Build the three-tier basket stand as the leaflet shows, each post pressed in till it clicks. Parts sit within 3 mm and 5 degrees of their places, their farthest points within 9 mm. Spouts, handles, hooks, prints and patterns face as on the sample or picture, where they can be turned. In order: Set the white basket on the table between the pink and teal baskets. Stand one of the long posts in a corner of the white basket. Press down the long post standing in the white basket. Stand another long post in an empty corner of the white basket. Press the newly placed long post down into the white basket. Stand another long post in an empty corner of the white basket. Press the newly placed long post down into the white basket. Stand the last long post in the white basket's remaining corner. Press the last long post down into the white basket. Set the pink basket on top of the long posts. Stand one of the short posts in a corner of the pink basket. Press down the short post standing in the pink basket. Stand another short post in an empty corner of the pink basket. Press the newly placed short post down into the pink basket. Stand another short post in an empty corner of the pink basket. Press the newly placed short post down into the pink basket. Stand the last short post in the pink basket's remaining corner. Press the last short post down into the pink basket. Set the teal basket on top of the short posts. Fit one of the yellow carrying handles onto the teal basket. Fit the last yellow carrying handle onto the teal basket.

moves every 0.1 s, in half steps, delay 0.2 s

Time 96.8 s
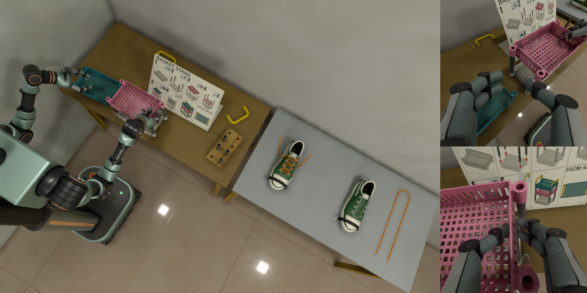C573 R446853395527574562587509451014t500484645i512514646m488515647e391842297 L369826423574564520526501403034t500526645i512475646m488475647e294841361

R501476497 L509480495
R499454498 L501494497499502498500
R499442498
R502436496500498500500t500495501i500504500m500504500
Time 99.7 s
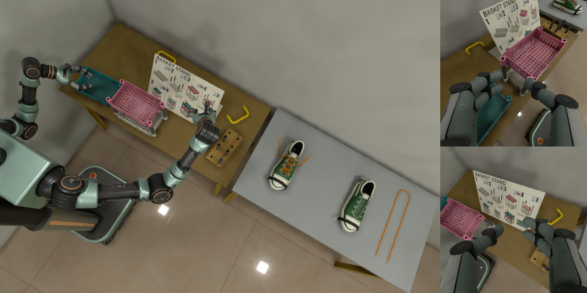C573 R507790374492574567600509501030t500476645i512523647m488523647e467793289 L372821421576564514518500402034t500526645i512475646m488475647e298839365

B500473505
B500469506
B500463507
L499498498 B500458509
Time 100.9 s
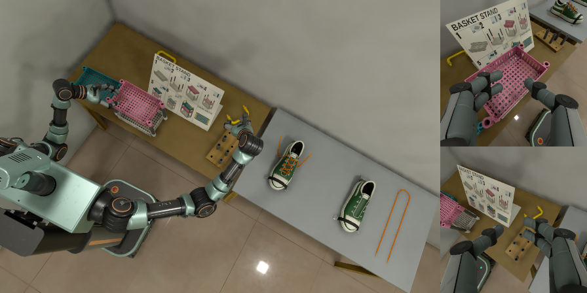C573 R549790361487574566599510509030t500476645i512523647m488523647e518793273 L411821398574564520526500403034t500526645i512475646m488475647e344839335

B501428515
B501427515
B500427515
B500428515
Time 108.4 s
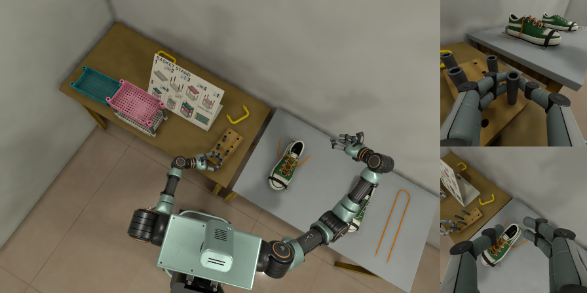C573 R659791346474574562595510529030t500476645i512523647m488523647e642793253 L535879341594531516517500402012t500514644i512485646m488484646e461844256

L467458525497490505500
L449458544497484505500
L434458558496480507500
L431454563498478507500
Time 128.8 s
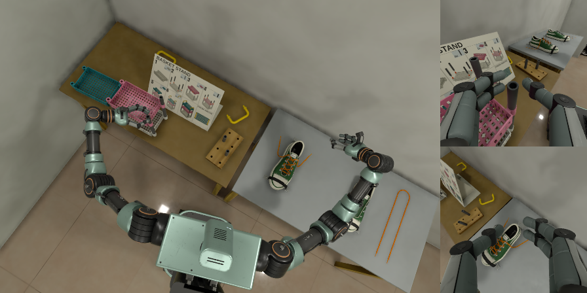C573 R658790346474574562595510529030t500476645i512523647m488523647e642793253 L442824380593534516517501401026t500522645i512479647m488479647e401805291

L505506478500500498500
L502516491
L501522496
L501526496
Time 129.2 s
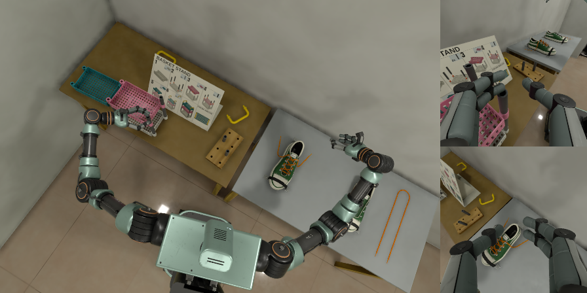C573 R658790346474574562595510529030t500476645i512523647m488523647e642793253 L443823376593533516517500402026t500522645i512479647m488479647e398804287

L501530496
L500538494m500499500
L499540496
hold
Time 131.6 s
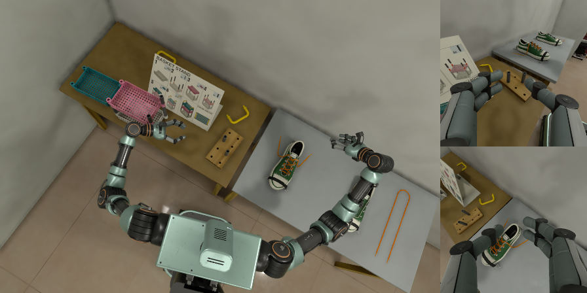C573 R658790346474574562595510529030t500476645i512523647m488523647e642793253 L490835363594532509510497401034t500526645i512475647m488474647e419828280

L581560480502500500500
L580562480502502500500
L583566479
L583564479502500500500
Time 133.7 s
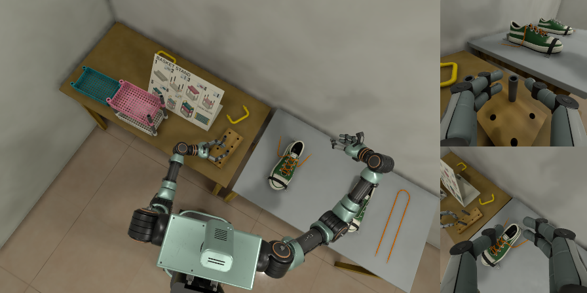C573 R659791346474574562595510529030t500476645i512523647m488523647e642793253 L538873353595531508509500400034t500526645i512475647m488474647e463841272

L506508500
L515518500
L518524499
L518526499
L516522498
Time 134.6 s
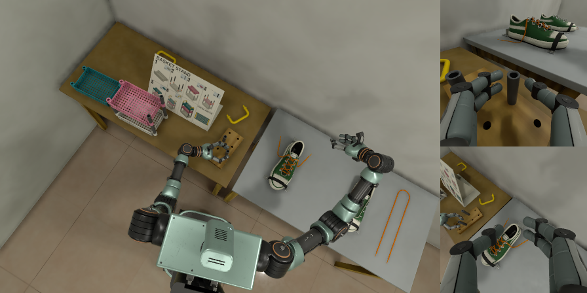C573 R659791346474574562595510529030t500476645i512523647m488523647e642793253 L544881353595531508509500400034t500526645i512475647m488474647e468840274

Lt500496500i500505500m500505500
Lt500495500i500506500m500506500
Li500506500m500506500
Lt500495500i500506500m500506500
Lt500495500i500506500m500506500
Lt500495500i500506500m500506500
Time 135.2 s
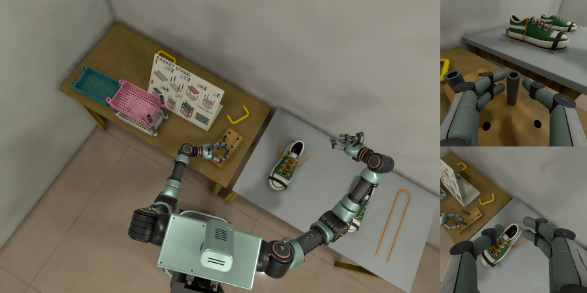C573 R659791346474574562595510529030t500476645i512523647m488523647e642793253 L544881353595531508509500400022t500521645i512482647m488481647e468840274

Lt500495500i500506500m500506500
Lt500495498i500505498m500505498
Lt500483492i500513494m500513494
Lt500473485i500521489m500521489
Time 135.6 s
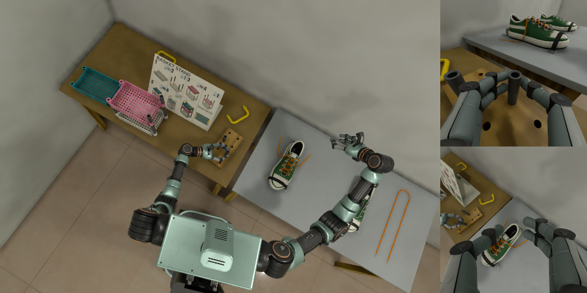C573 R659791346474574562595510529030t500476645i512523647m488523647e642793253 L544881353595531508509500400016t500518646i512486648m488485648e468840274

Lt500470483i500523488m500523488
Lm500524489
hold
Lt500472485
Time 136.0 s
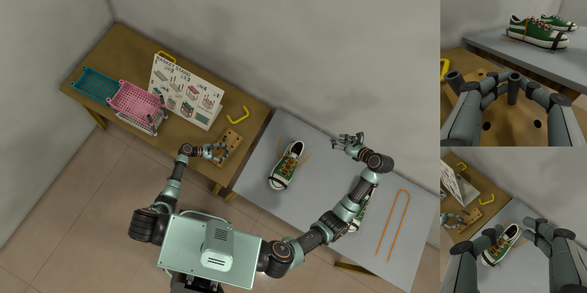C573 R659791346474574562595510529030t500476645i512523647m488523647e642793253 L544881353595531508509500400012t500516644i512487646m488485646e468840274

hold
L498496499
L498478499
L496456501
L490446509500498500500
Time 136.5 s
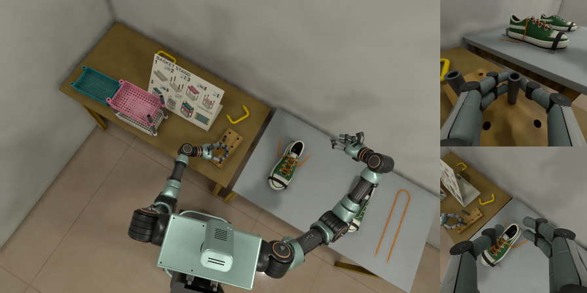C573 R659791346474574562595510529030t500476645i512523647m488523647e642793253 L544879353595531508509500400012t500516644i512487646m488485646e468840274

L480440519500494500500
L463434534500488500500
L452430547500484500500
L446426555500482498500
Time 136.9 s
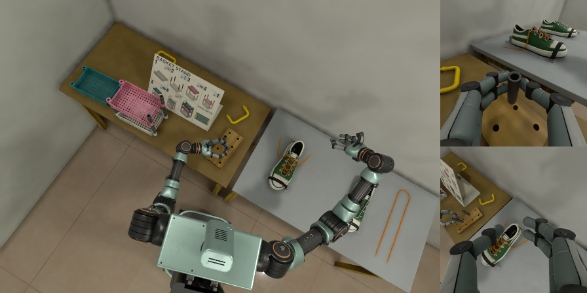C573 R659791346474574562595510529030t500476645i512523647m488523647e642793253 L540867358594532513514500401012t500515644i512488646m488485646e465841273

L444426557500480498500
L443430553500480500500
L439430554500480500500
L439436554500480500500
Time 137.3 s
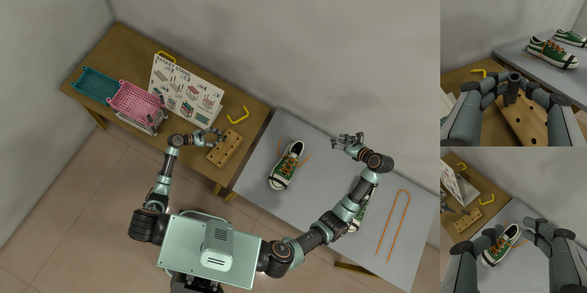C573 R659791346474574562595510529030t500476645i512523647m488523647e642793253 L528851370591532526528500404012t500515644i512488646m488485646e456840278

L436436557500478500500
L432440556500478500500
L429442555500478500500
L427448553500476500500
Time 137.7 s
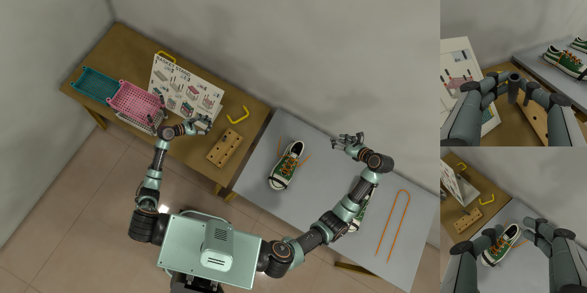C573 R659791346474574562595510529030t500476645i512523647m488523647e642793253 L512836385585532542544499410012t500515644i512488646m488485646e445836284

L423450554500476500500
L421456553500476500500
L419462553500476500500
L416466552500474500500
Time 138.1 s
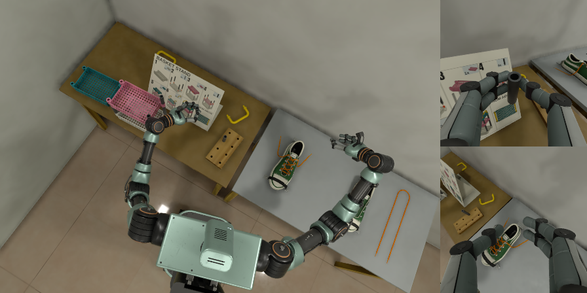C573 R659790346474574562595510529030t500476645i512523647m488523647e642793253 L497827396577533554558499418012t500515644i512488646m488485646e434831290

L416470550500474500500
L411474549498474500500
L409478548499474502500
L406484546500474502500
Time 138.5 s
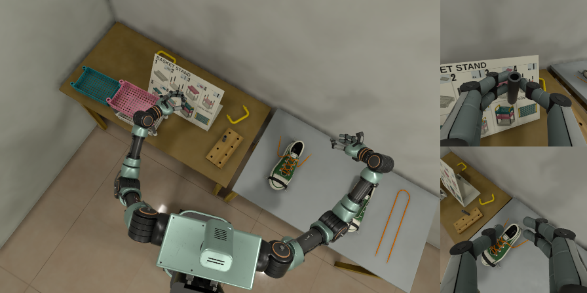C573 R659790346474574562595510529030t500476645i512523647m488523647e642793253 L476820410564534569574498433012t500515644i512488646m488485646e424824294

L404488545500472500500
L407494540500474500500
L406498538500474502500
L405502534500474502500i500522489m500525488
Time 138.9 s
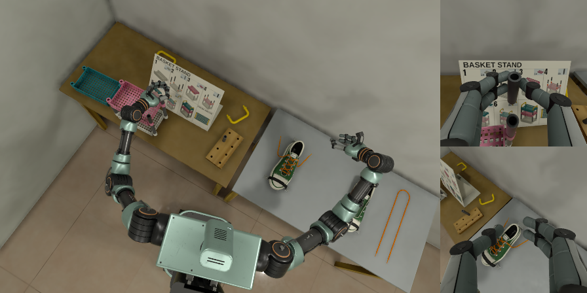C573 R658790346474574562595510529030t500476645i512523647m488523647e642793253 L457818419551534579584499446012t500515644i512488646m488485646e418818296

L403504533500474500500
L401508531498474500500
L402510529499474502500
L402514527500474502500
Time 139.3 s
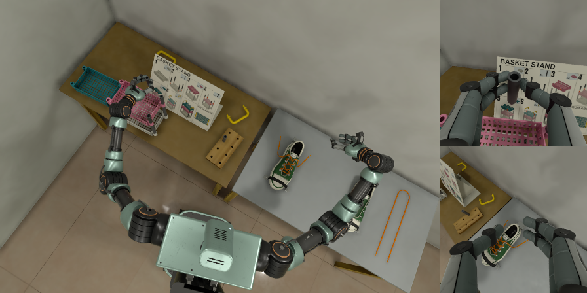C573 R658790346474574562595510529030t500476645i512523647m488523647e642793253 L433820428532535588594499466012t500515644i512488646m488485646e414813297

L403516524500474500500
L406518521500476500500
L412518518500478502500
L433514513500482502500
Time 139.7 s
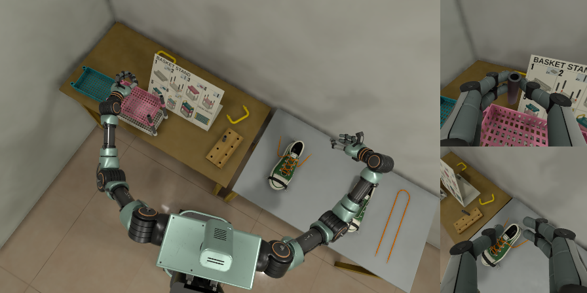C573 R658790346474574562595510529030t500476645i512523647m488523647e642793253 L413823433517536592598499482012t500515644i512488646m488485646e413810300

L452508508500488500500
L476502502498494500500
L494498500
hold
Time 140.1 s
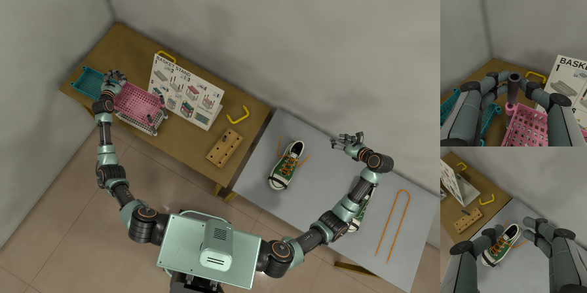C573 R658790346474574562595510529030t500476645i512523647m488523647e642793253 L402826436509536593600500491012t500515644i512488646m488485646e413808303

hold
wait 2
L503496495
hold
hold
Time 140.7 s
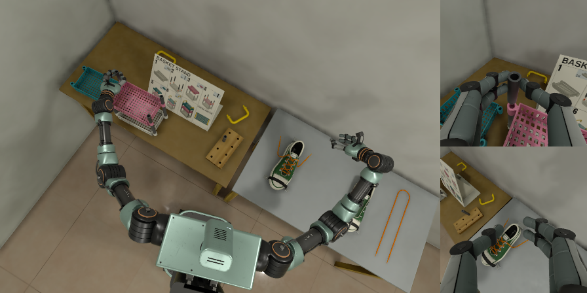C573 R658790346474574562595510529030t500476645i512523647m488523647e642793253 L402826436508536593600500491012t500515644i512488646m488485646e414808303

hold
L498504500498500499500
L497512503493500498500
L498512500
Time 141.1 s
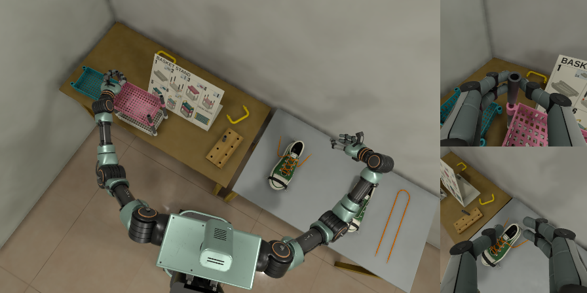C573 R658790346474574562595510529030t500476645i512523647m488523647e642793253 L402826436509537592600500491012t500515644i512488646m488485646e414808303

L500510498
L501510496
L501510496
L500514498
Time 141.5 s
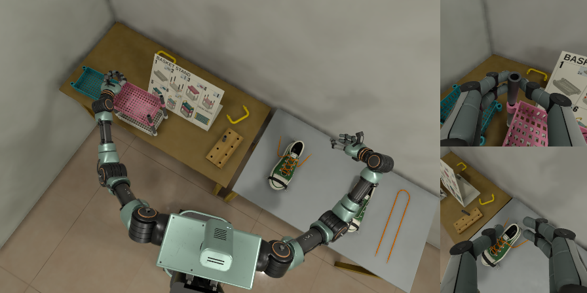C573 R658790346474574562595510529030t500476645i512523647m488523647e642793253 L402830436509539592600499491012t500515644i512488646m488485646e415807304

L500520498
L501522496
L501522496
L499524496
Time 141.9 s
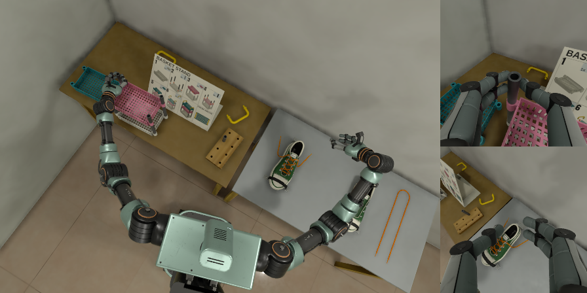C573 R658790346474574562595510529030t500476645i512523647m488523647e642793253 L402833436509538592600499491012t500515644i512488646m488485646e416808305

hold
hold
hold
L499510496
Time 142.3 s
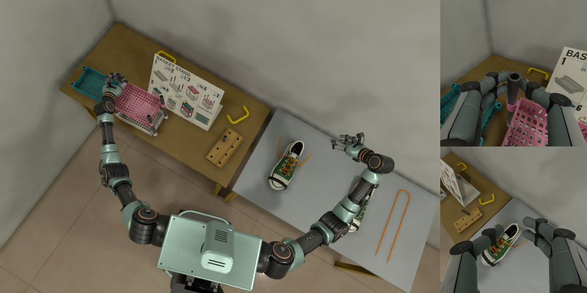C573 R659791345474574562595510529030t500476645i512523647m488523647e642793253 L402833436509538592600499491012t500515644i512488646m488485646e417808305

L500500498t500479490i500517493m500520491
L500498498t500493497i500506498m500507498
Lt500501500i500499500m500499500
L499498496t500502500i500498500m500498500
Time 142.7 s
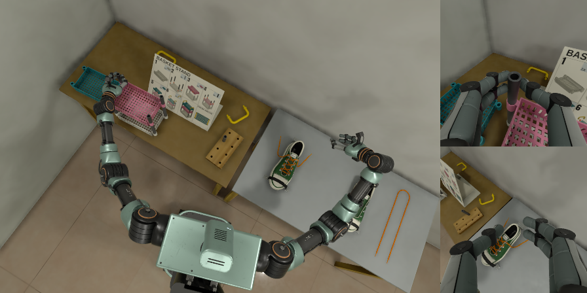C573 R658791346474574562595510529030t500476645i512523647m488523647e642793253 L402833436509539592600499491014t500517644i512487646m488485646e416808305

Lt500503500i500497500m500497500
Li500497500m500497500
Lt500502500
Lt500501500i500496500m500498500
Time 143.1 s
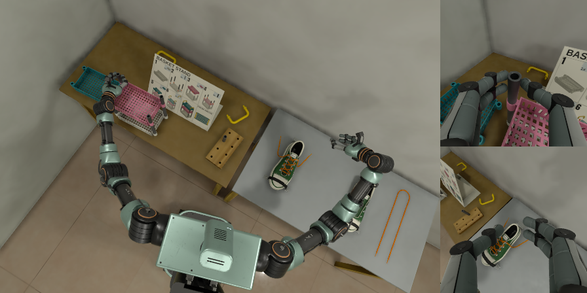C573 R658790346474574562595510529030t500476645i512523647m488523647e642793253 L402833436509539592600499491019t500520644i512484646m488482646e416808305

L500492498m500498500
L500474498t500501501i500497500
L501454498
L503446495t500501501
L509448496i500499500
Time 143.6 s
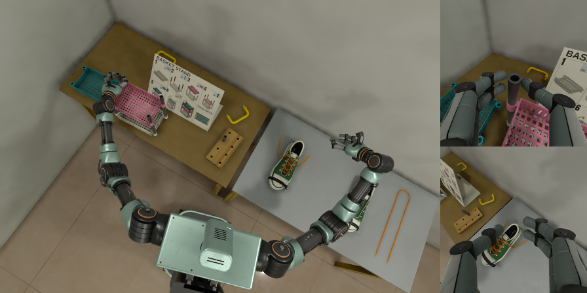C573 R658790346474574562595510529030t500476645i512523647m488523647e642793253 L402830436509539592600499491024t500521645i512480647m488480647e415807305

L522468497
L528488497
L520506499
L508516498500500500500
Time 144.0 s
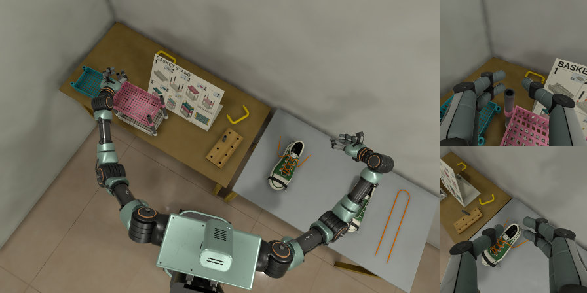C573 R658790346474574562595510528030t500476645i512523647m488523647e642793253 L406821436509539592600499491025t500522646i512479647m488479647e414807304

L501524496
L499526496
L501532496
L501544496
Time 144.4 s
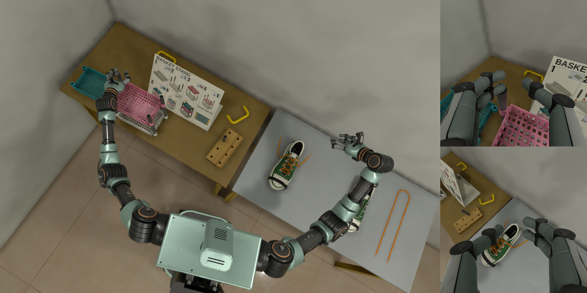C573 R658790346474574562595510529030t500476645i512523647m488523647e642793253 L407824436509539592600499491025t500522646i512479647m488480646e415808304

L499556496m500499501
L497566497
L497568497
L497566497
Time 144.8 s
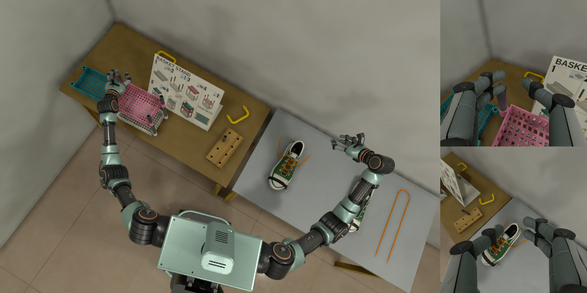C573 R659790345474574562595510529030t500476645i512523647m488523647e642793253 L408825435508536593600502491026t500522646i512479647m488479646e416809304

hold
hold
L497568497m500500502
L497572497
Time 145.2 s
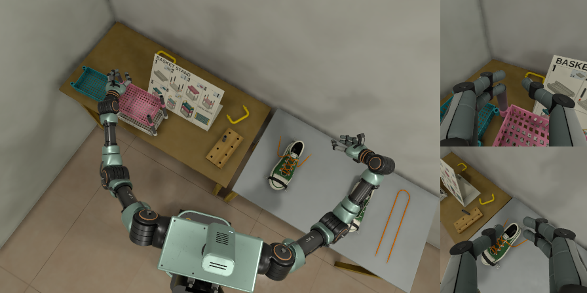C573 R659790345474574562595510529030t500476645i512523647m488523647e642793253 L408825435507535593600503491026t500522646i512479647m488479646e416809304

hold
hold
L496572499
hold
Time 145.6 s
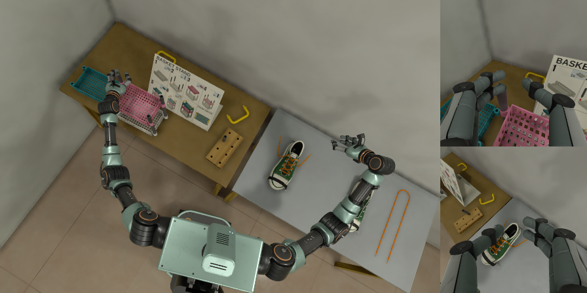C573 R659790344474574562595510529030t500476645i512523647m488523647e642793253 L408825435507535594600504491026t500522646i512479647m488479646e416809304

Lm500499502
L498568499
L498550499m500498502
L496526501t500504500i500496500m500494502
L497498503m500493502
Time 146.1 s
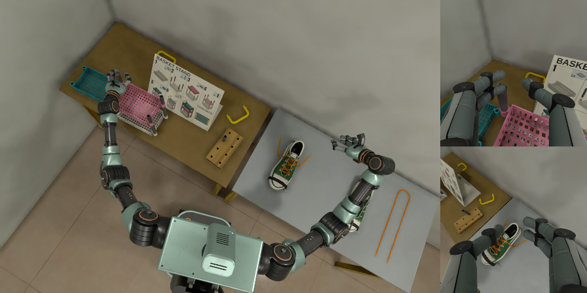C573 R659790344474574562595510529030t500476645i512523647m488523647e642794253 L408825435507535593600503491025t500522646i512479647m488480646e416809304

L502474500m500492502
L523458486495506497500t500502500m500492502
L550450469496514499500m500497500
L573460455494520501500m500501499
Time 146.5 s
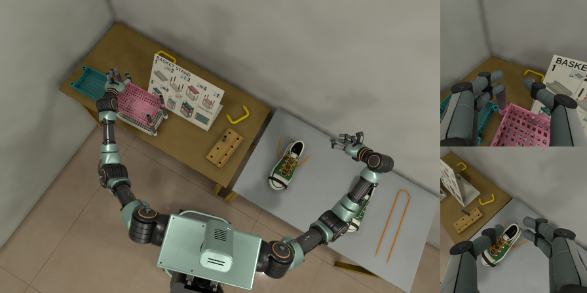C573 R658791347474574562595510529030t500476645i512523647m488523647e642793253 L408822436509540591600500491034t500525646i512475647m488474648e414808303

L585472452492524502500m500503498
L589482453492526502500
L590490455492528502500
L590494455492528502500
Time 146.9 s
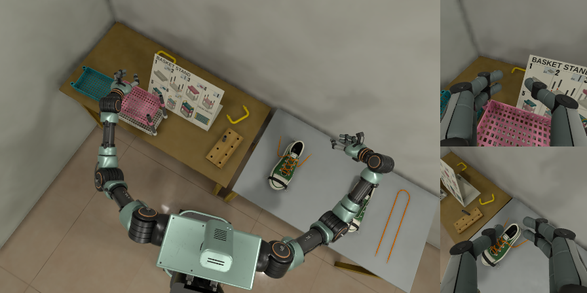C573 R659790345474574562595510528030t500476645i512523647m488523647e642793253 L425815426522545587597501475035t500526646i512475647m488474647e411809299

L591498452494528501500
L595502449496528501500
L593508450496526501500
L589514453498526499500
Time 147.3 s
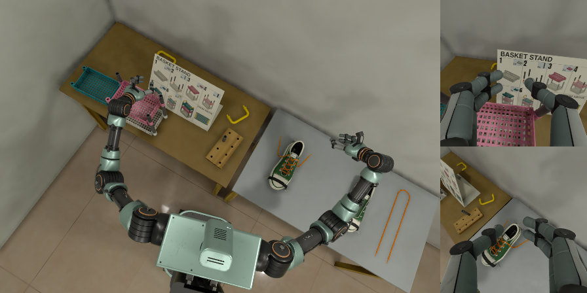C573 R658790346474574562595510529030t500476645i512523647m488523647e642793253 L446814416538550578590501456034t500526646i512475647m488475647e412813296

L588520455498526499500
L590528455500526498500
L588532455499526496500
L583536454499524496500
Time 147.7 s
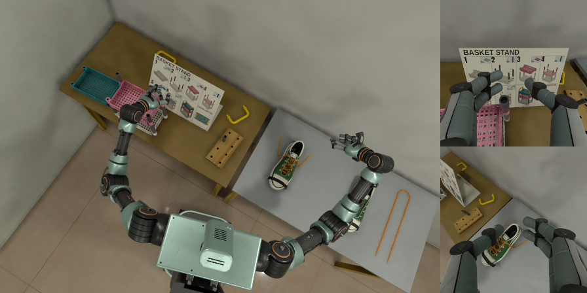C573 R658790346474574562595510528030t500476645i512523647m488523647e642793253 L469819405554551567578500438034t500526646i512475647m488475647e419820294

L584538456501522496500
L580546457503522495500
L578550458503522495500
L578556458503520495500
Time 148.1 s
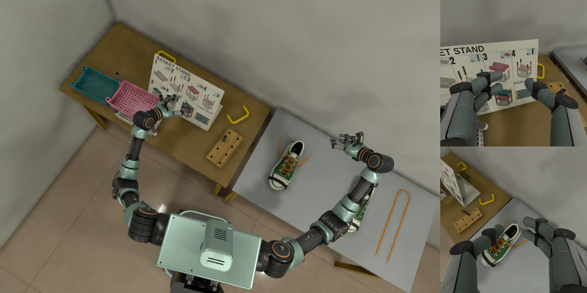C573 R659790346474574562595510529030t500476645i512523647m488523647e642793253 L486827397565549558568498426034t500526646i512475647m488475647e429828290

L575556461504520493500
L573560461504518493500
L571562464504516493500
L569568464504516493500
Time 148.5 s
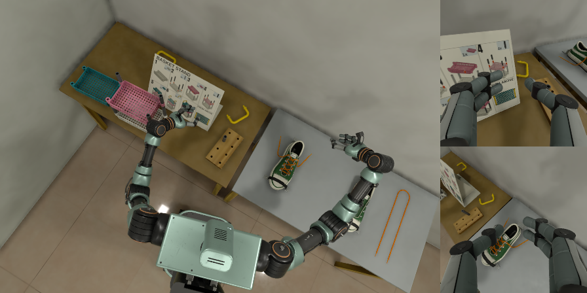C573 R659790346474574562595510528030t500476645i512523647m488523647e642793253 L504839388575544549555498417034t500526646i512475647m488475647e442836284

L567570465504516493500
L565572463504516493500
L564572465506514492500
L560570468506514492500
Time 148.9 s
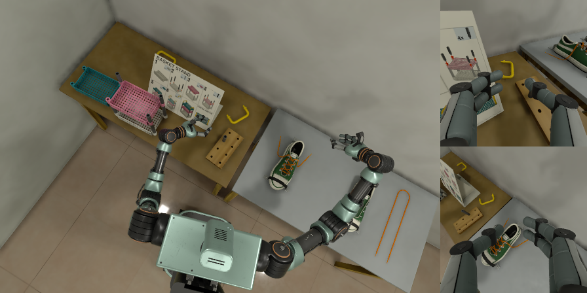C573 R659790346474574562595510528030t500476645i512523647m488523647e642793253 L520854380583538541545498411034t500526646i512475647m488475647e454840278

L554566470505512495500
L542552477505508495500
L527534483503506495500
L512516491
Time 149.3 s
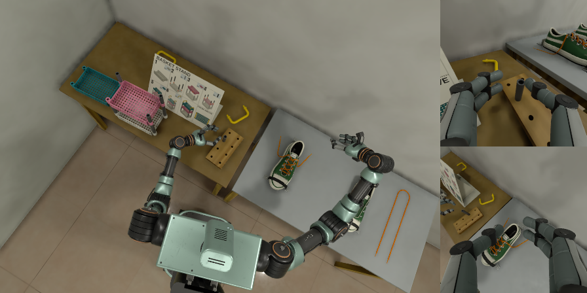C573 R659791346474574562595510528030t500476645i512523647m488523647e642793253 L534870373589532534536500407034t500526646i512475647m488475647e463840276

hold
hold
hold
hold
